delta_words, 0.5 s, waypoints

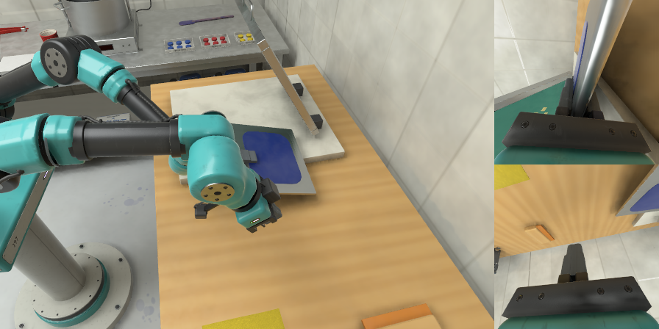R 44 538 365, 50 85 15, -22 -5 97, 0. L 9 680 652, 95 25 20, -26 97 4, 15. Camera 784, 0 73 68, 100 0 0

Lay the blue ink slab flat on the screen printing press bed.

R right 0 open 1 L left 44 up 9 away 183 tipnear 4 ccw 2 tipright 3 close 15
